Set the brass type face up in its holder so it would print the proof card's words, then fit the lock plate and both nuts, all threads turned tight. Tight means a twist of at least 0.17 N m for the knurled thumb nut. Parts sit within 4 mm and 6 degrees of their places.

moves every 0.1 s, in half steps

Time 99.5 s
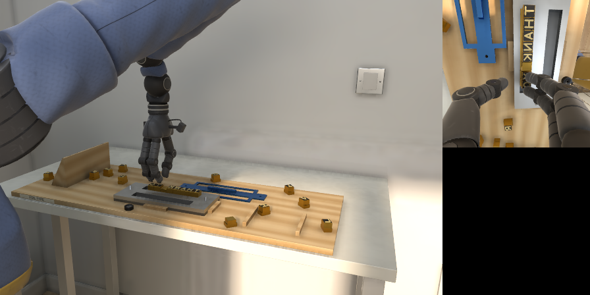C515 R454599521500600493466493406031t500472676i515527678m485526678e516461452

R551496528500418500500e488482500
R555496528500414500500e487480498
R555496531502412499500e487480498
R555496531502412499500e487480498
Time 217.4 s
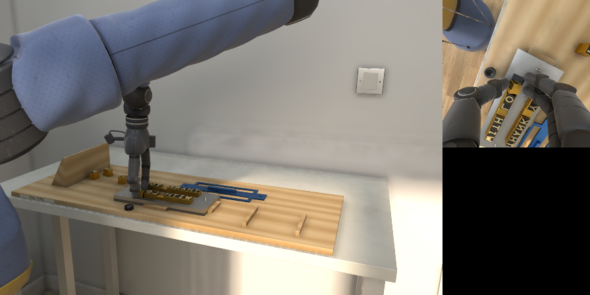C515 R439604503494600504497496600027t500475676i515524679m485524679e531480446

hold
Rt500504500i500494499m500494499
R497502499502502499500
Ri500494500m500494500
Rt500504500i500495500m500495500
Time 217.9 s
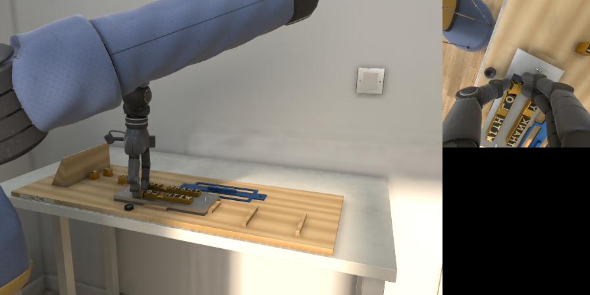C515 R439604503495600504498496600020t500478676i515520678m485520678e530479446

Ri500495500m500501500
Rt500499501i500495500
Rt500498500i500495500
Ri500495500
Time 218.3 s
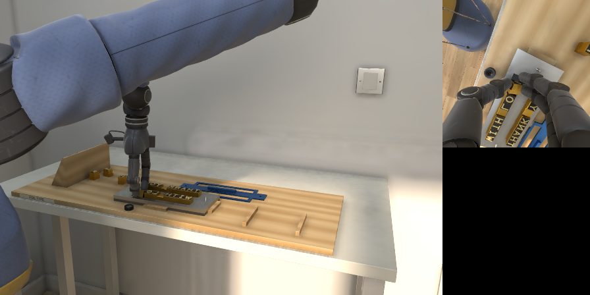C515 R439604503495600504498495600015t500479676i515513678m485521678e530479446

Ri500495500
Ri500498500m500499500
Rt500502500i500499499m500497499
R499500498501498502500t500505499i500497498m500495498
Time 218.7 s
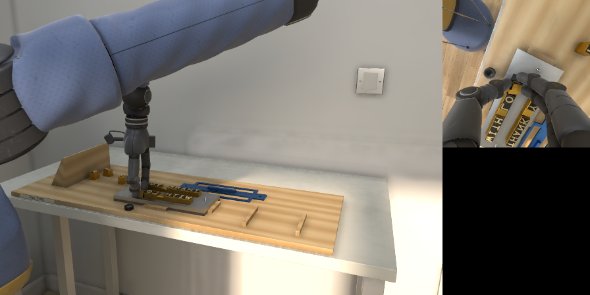C515 R439604503495600504498495600013t500479676i515509678m485520678e530480446

Rt500506498i500496498m500494498
Rt500503499i500498499m500496499
R497500499
hold
hold
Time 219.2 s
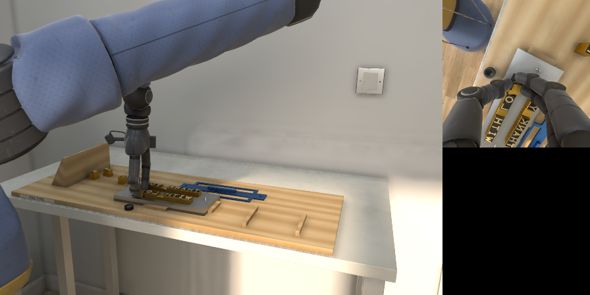C515 R440604503494600505497495600009t500481675i515506676m485519678e531480446

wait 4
R497498499
R497496499
R497494499
R496494500t500502500
R496492500
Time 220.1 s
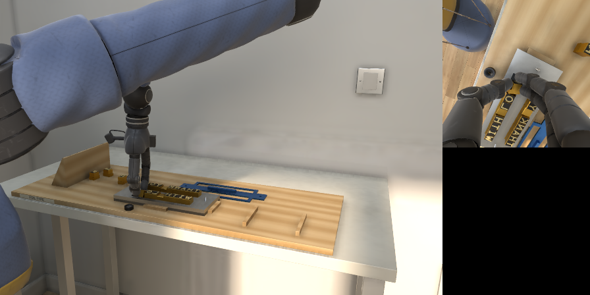C515 R439603503494600505497495600008t500482675i515506676m485518677e531480446

R496492498
R497490499t500502500m500498500
R497490499t500502499i500499500m500498499
R496488500t500503499i500498500m500497499
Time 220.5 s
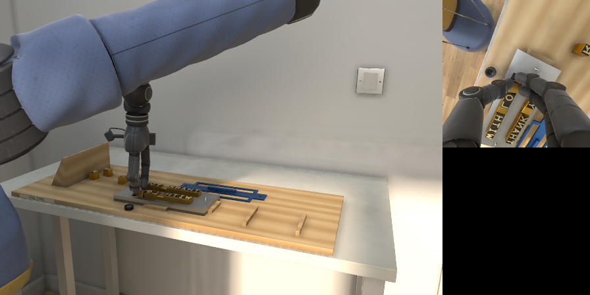C515 R439602503494600505497495600004t500484675i515506676m485515677e531479445

R496486500t500503499i500497500
R497484499t500501502i500501502m500499502
R497484499m500499502
R497484499t500501501m500498501e499488494
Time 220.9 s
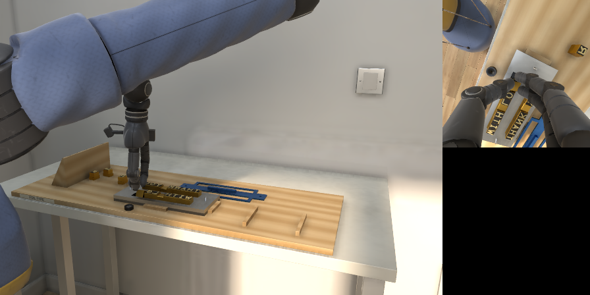C515 R439599503494600505497495600002t500485676i515506678m485514678e531477444

R497484499t500504500m500495500
R496488498t500504500m500495500
Rt500504500m500495500
Rt500499500i500499500m500499500
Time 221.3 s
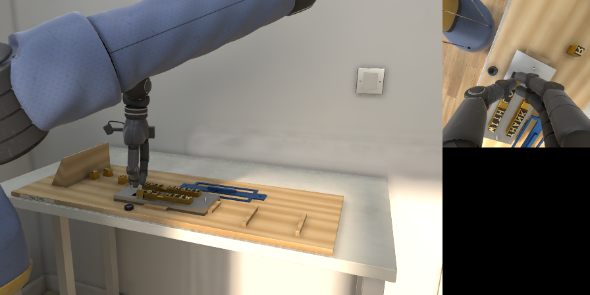C515 R439597503494600505497495600000t500490676i515506678m485508678e530475444

Rt500501499i500498499m500499499
R497496499499496498500t500498500i500502500m500503500
R497492499498488497500t500491500i500512500m500511500
R496488500496478493500t500484501i500519501m500517501
R496486500495470491500t500485500i500518500m500515500
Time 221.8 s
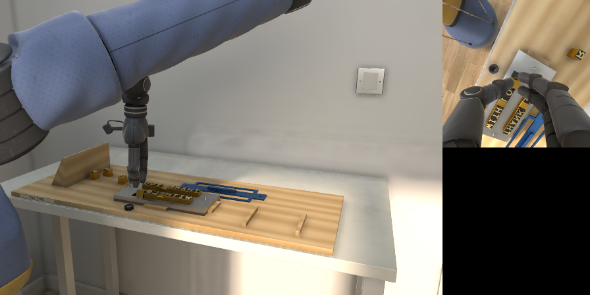C515 R439596503496600503488497599013t500481676i515516678m485517678e528473445

R496486500495472491500t500491500i500511500
R496490498496480493500m500504500
R499494498498488497500
R497496499
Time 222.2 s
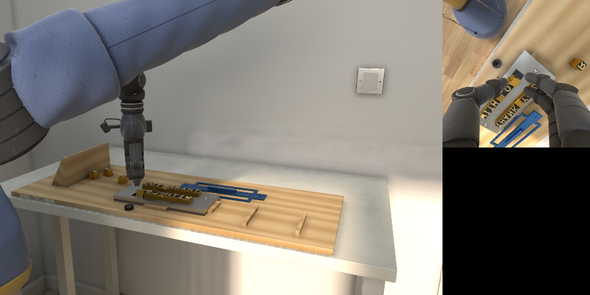C515 R439595503500600500472500596032t500472676i515526678m485526678e525470448

hold
hold
hold
R497498499t500494503i500506502m500507502
Rt500479506i500525505m500525505
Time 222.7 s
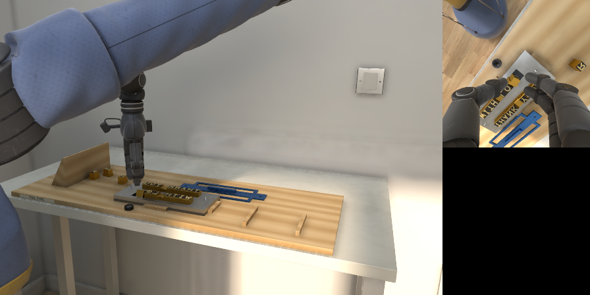C515 R439594503500600500472500596032t500472676i515527678m485526678e525470448

Rt500454505i500541504m500541504
Rt500447498i500552498m500552498
Rt500463495i500537496m500537496
Rt500481495i500523495m500523495
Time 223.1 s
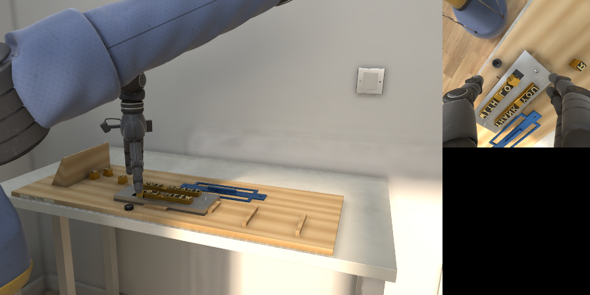C515 R439594503500600500472500596142t500417680i515581681m485581681e525470448

Rt500490497i500510497
hold
Rt500501499i500499499m500499499
R497498499500496500500t500512500i500489500m500490500
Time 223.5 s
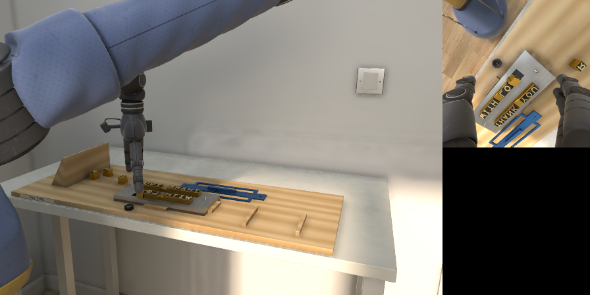C515 R439594503500600500472500596152t500408677i515589678m485589678e525470448

R497498499500490500500t500512500i500488500m500488500e501496497
R499498498500482500500t500510499i500489499m500489499
R499496498500472500500t500508499i500489499m500489499
R499498498500462500500t500507500i500489500m500489500
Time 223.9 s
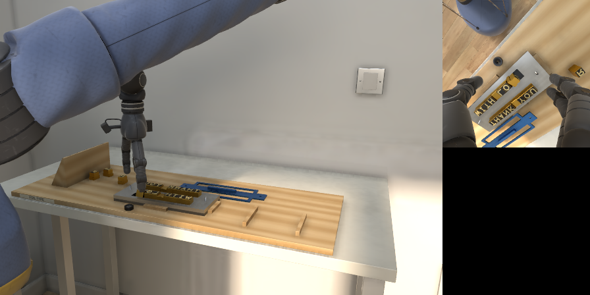C515 R439594503500600500463500593131t500422677i515575678m485575678e524469448

R500498500499454498500t500506500i500488500m500487500
R502498499499446498500t500506500i500487500m500487500e498492497
R499498498500442500500t500507500i500488500m500488500
R499498498500438500500t500508500i500488500m500488500
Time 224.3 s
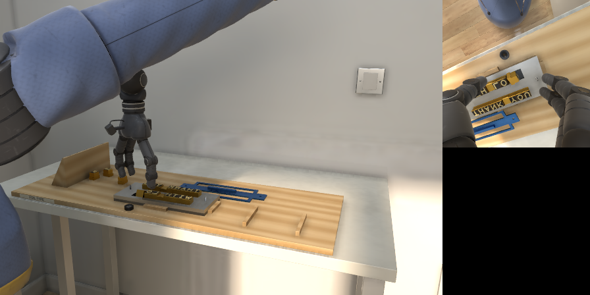C515 R440595503500600500428500569104t500431677i515558678m485558678e524468447

R501498497500436500500t500509500i500488499m500488499e501494495
R502498499500436500500t500509500i500488494m500488494
R499498498500436500500t500510500i500488489m500488488
R499498498500436500500t500510500i500487484m500487484e500494496
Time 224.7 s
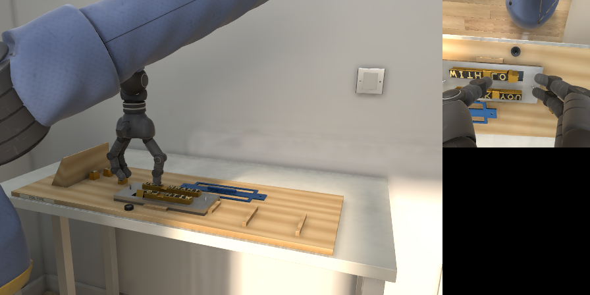C515 R440595503500600500406500534080t500441677i515544674m485544674e524466447

R502498499500436500500t500510499i500490488m500490488
R502498499500436500500t500511492i500497494m500497494
R501498497500436500500t500512487i500498499m500498499e499492494
R501498497499436498500t500512484i500499500
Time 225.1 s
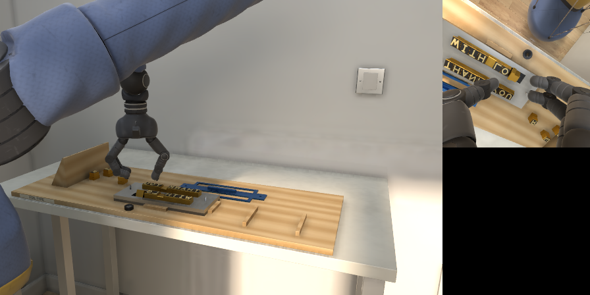C515 R441595503499600500401499487055t500455672i515533660m485533660e523464446

R499498498499436498500t500509494i500498500m500498500
R500498500500436500500t500500504i500497499m500497499
R502498499500438500500t500497504i500500499m500500499e503496494
R502498499500438500500t500501495m500501500
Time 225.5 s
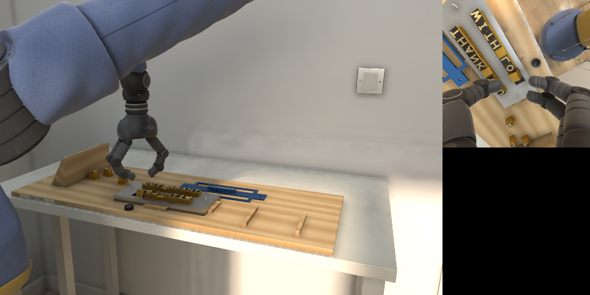C515 R442595503500600500422500438045t500463666i515530660m485530660e522462445

R499498498500440500500t500504492i500501500e500494496
R499498498500446500500t500501497i500499500m500499500
R499498498502454499500t500498500i500500501m500501500
R499498498500466500500t500501499
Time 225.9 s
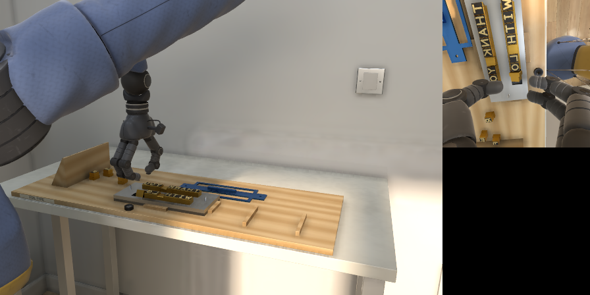C515 R442595502500600500449500414043t500465660i515531660m485531660e522461445

R499498498500476500500i500501500m500501500e501496497
R498498501500484500500
R497502499500490500500t500501500
R499506498500494500500
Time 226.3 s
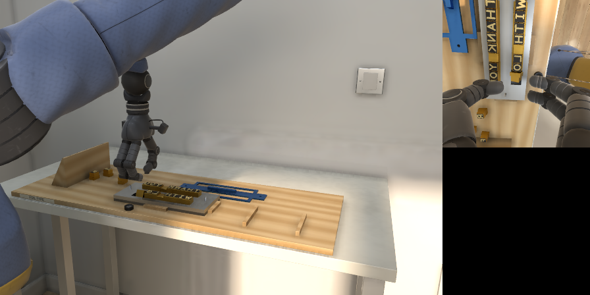C515 R442595502499600500465500406043t500467658i515532660m485532660e521460445

R499510498
R497510499
R497510499
R497506499
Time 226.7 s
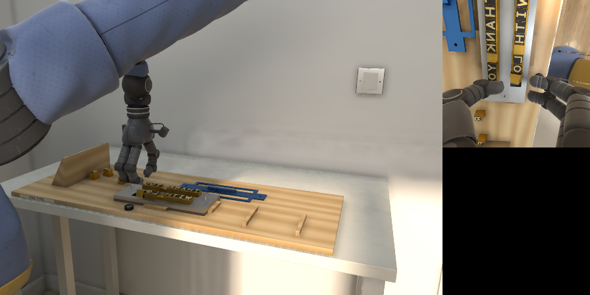C515 R443598502499600500466500406042t500467659i515532660m485532660e522462446

hold
hold
R495502499505500497500t500503500i500498500m500498500
R494506497511498496500t500502500i500499500m500499500
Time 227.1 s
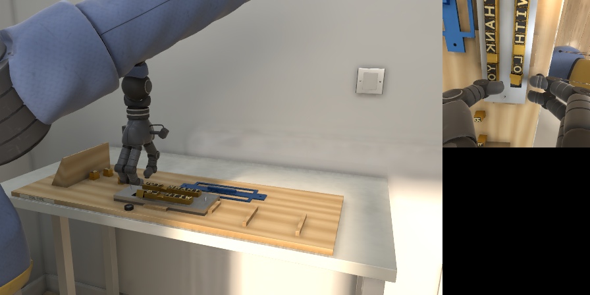C515 R443598502500600500466500406042t500467659i515532660m485532660e522462446

R493512495511498496500t500503499i500498499m500498499
R494514497510500497500t500500499i500499500m500499500
R495520499505500497500t500502500i500498500m500498500
R496522500t500500501
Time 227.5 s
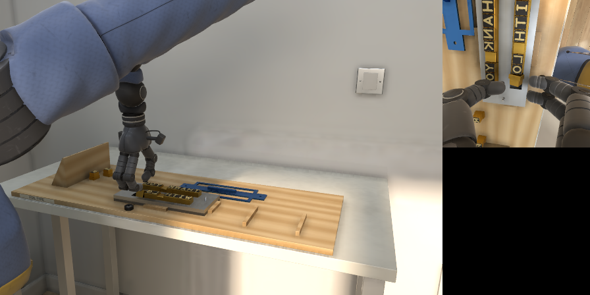C515 R442602502502600508467508406038t500469658i515530660m485530660e521464448

R497522499t500501500i500499500m500499500e501514509
R497518499t500499500m500500501
R497512499t500500501
R497508499t500500501
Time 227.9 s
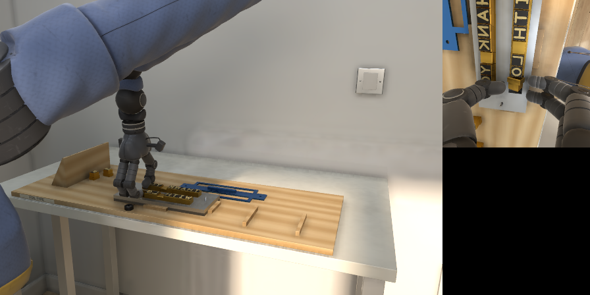C515 R442607502503600508467508406037t500470659i515529660m485529660e521466450

R497504499m500499500
hold
hold
Rt500505500i500496501m500495500
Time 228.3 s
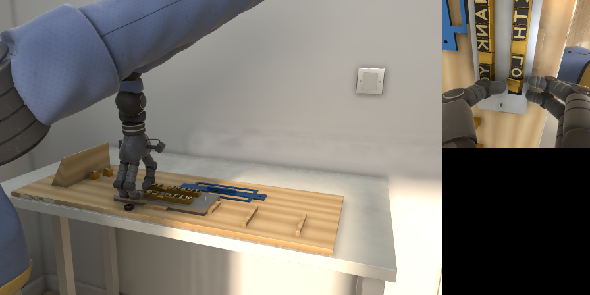C515 R442607502503600508467509406036t500470659i515529660m485529660e521466450

hold
Ri500495500m500495499
Rt500503500i500495500m500495500
Ri500495500m500495500
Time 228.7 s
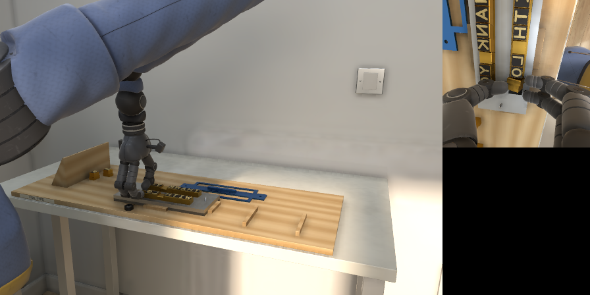C515 R442607502503600508467509406025t500474660i515523660m485522660e521466450

Rt500498499i500495500m500495500
Rt500498499i500495500m500495500
Ri500500499m500495500
Rm500495500
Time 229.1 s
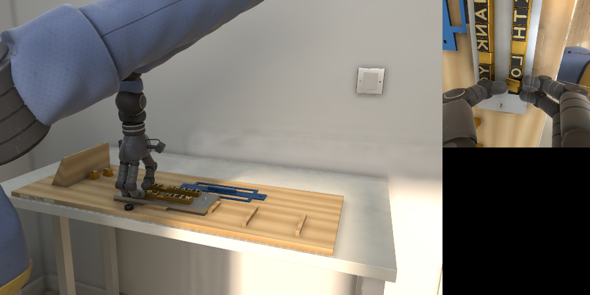C515 R442608502503600508467508406023t500473659i515520660m485516660e521466450

Rm500495500
Rt500503500i500499500m500499500
Rt500505499i500498500m500499499
Rt500505498i500497499m500499498
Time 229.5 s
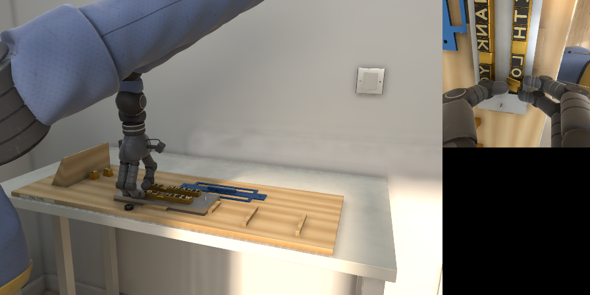C515 R442608502503600508467508406020t500474659i515521660m485514660e521466450

Ri500497499m500499499
Rt500502500m500499500
Rt500502500
hold
Rt500503499i500497500m500499500
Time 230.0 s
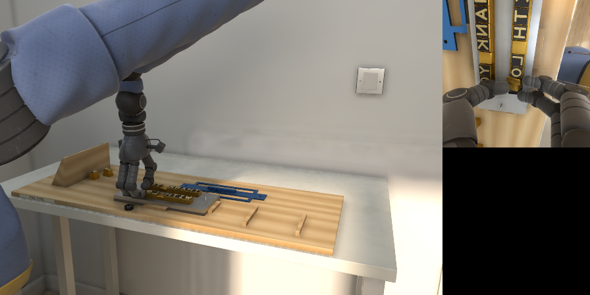C515 R442608502503600508467508406017t500476659i515520660m485513659e521466450

hold
R497496499
R496496500
R496494500
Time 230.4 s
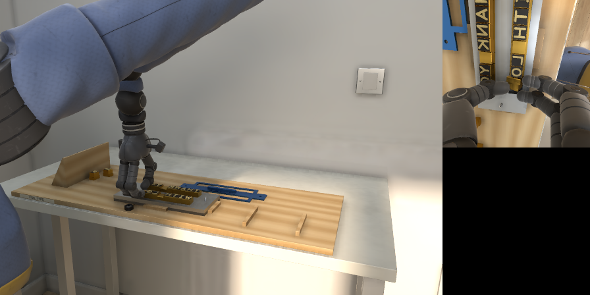C515 R441607502503600508467508406016t500477659i515520661m485512659e521466450

R496492500
R496490500t500503499i500496499m500499500
R496488500
R497486499
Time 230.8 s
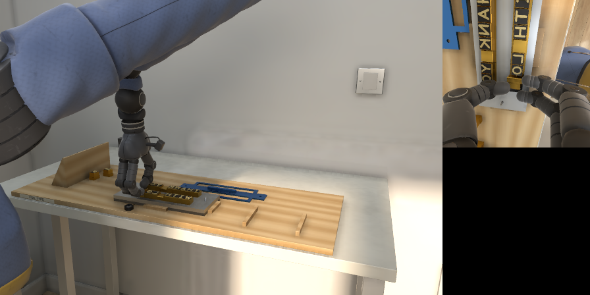C515 R441606502503600508467508406015t500478659i515519661m485512659e521465450

R497486499
R496486498
R496484498
R497482499t500503499i500496498m500499500
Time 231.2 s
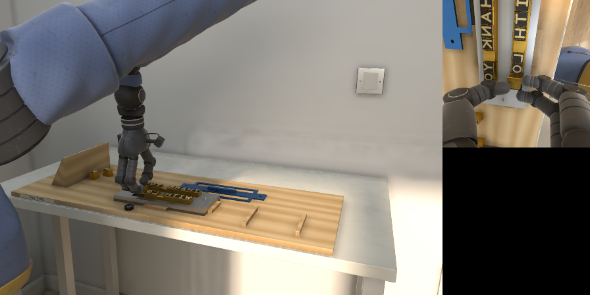C515 R441603502503600508467508406014t500478659i515518661m485511659e521464449

R497480499i500495498m500498500
R497482499t500504498
R497484499
R497488499t500505497i500494497m500499499
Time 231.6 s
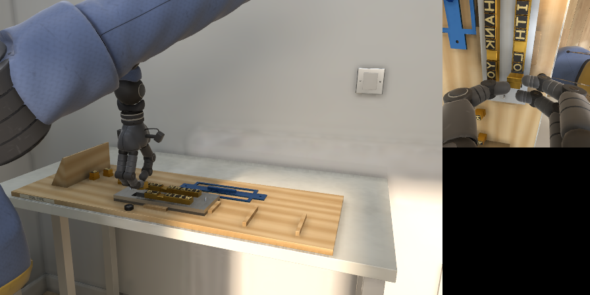C515 R441600502503600508467508406013t500478659i515518661m485510659e521462447

R497490499m500499499
Rt500506497i500493497m500498499
hold
hold
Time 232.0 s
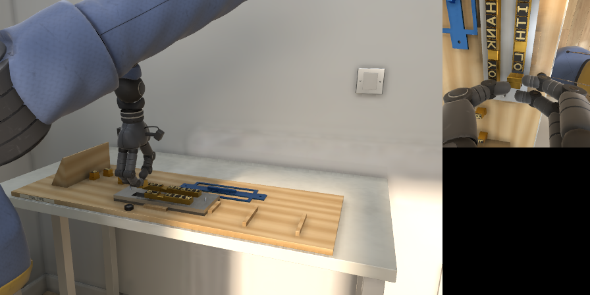C515 R441599502503600508467508406012t500478659i515519661m485508658e521461447

R496490500502502499500
R492484502503506501500
R482486508504518502500e494494501
R471492517505530504500
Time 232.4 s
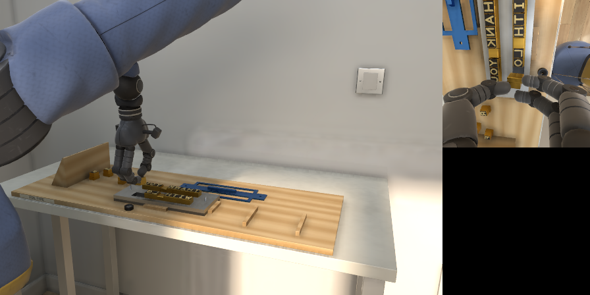C515 R440597503502600510461510408012t500478659i515519661m485508658e520460447

R457494529509546504500
R445496536514560504500
R436498541515572503500e453520564
R429498545517576502500
